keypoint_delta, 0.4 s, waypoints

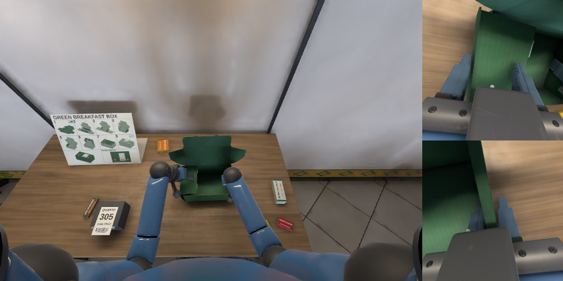R 109 858 388, 10 95 31, 99 -12 3, 19. L -128 781 377, 29 91 31, 95 -31 4, 61. Base. Camera 880, 0 79 62, 100 0 0

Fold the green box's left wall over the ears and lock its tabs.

R499504499506499502497500502 L539529500444530501445490501 B500500500
